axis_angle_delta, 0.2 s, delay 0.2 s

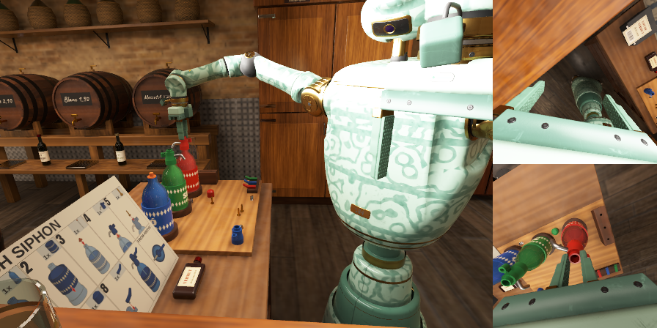R 365 -678 274, 0 0 -100, -77 -64 0, 20. L 464 282 409, 0 0 -100, 0 -100 0, 110. Base. Camera 775 401 531, -52 -79 -33, -83 56 -4

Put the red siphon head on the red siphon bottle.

right position: 0.0 0.0 -0.1; rotation: 0.00 0.00 -1.00 50.5; gripper: 0.0
left position: 0.0 0.0 0.0
